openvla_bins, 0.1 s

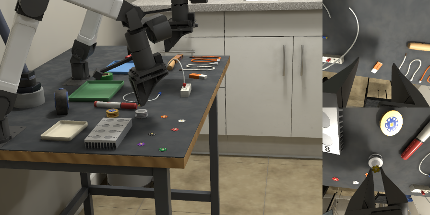R -58 -18 1510, 28 89 37, -31 -28 91, 19. L 27 -211 1843, 6 95 31, 23 -32 92, 75. Camera 501, -5 -95 -32

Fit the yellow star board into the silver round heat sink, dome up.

128 129 128 128 128 128 60 128 128 128 128 128 128 255
